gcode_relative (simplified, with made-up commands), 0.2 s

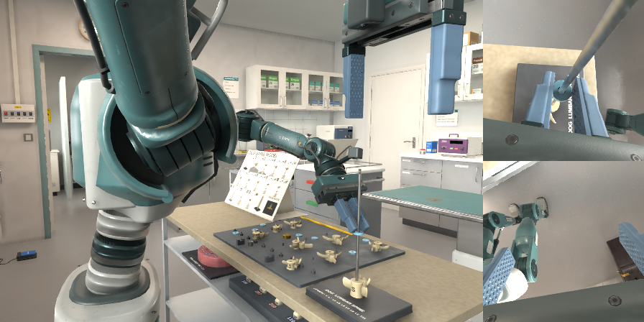R 257 -384 1255, 0 0 -100, 0 -100 0, 110. L 449 -88 1025, 3 -71 -71, -100 -4 0, 20. Base. Camera -1 -672 1233, 31 95 -10, 95 -31 -1

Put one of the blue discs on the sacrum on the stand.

T2 G91 G1 X-0.8 Y0.6 Z-42.3 A0.0 B0.0 C0.0 S17.4
